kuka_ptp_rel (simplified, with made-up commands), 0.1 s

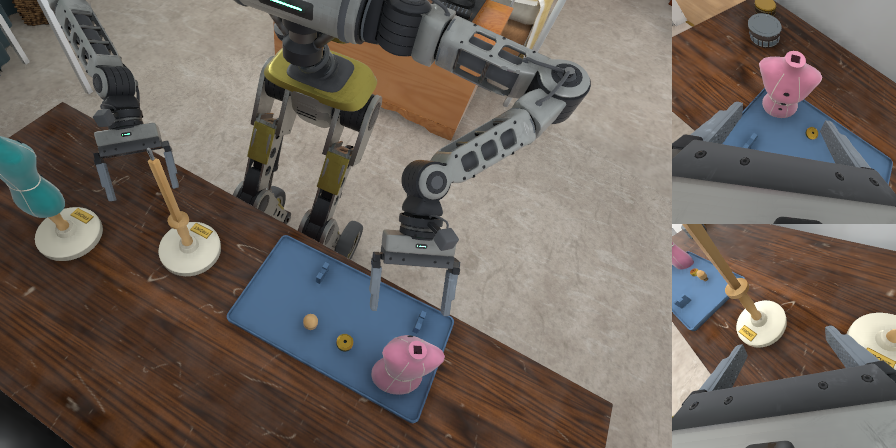R joints 76 62 -99 120 -134 28 -145, 470 -130 99, 55 54 -63, 70 -72 0, 110. L joints 97 86 -109 118 -141 58 -106, 478 438 150, 67 28 -69, 39 -92 0, 110. Torso joints 358. Base. Camera 794 390 794, -52 -17 -84, -43 90 8

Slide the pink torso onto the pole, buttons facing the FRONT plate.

R: PTP_REL {A1 0.02, A2 -0.05, A3 -0.02, A4 -0.06, A5 0.06, A6 -0.01, A7 -0.04}
L: PTP_REL {A1 -0.63, A2 -0.89, A3 -0.26, A4 -1.40, A5 -0.40, A6 -0.98, A7 0.41}
